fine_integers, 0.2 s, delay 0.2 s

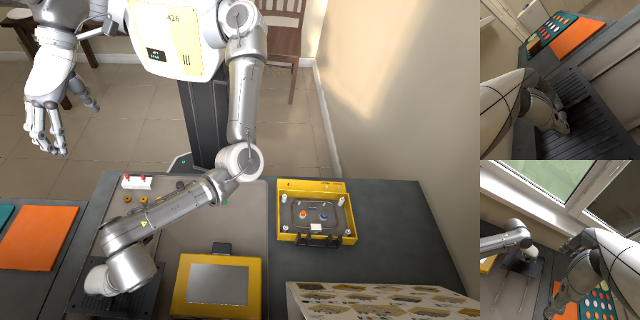R 562 37 442, 0 0 -100, 100 0 0, 104, tips 9 -10 133, 25 112 135, 7 113 135, -11 113 131. L 745 94 57, 0 0 -100, -24 97 0, 0, tips 18 -41 123, 19 -59 123, 7 -48 67, -11 -47 60. Base. Camera 856 467 836, -61 -20 -77, -30 95 0
56168,3710,44222,-22211,-22212,44,10370,876,-995,13308,2490,11223,13493,653,11267,13535,-1139,11306,13135,74470,9416,5695,-3862,31150,42,0,1801,-4073,12256,1931,-5887,12342,693,-4836,6740,-1084,-4689,6042,0,0,0

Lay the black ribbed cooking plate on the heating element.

56126,3691,44234,-22210,-22213,38,10370,877,-993,13308,2491,11221,13493,655,11266,13535,-1140,11305,13136,73552,10433,8645,-3861,31153,41,0,2051,-6190,11197,2325,-4031,11193,693,-4838,6732,-1083,-4698,6045,2,6,3
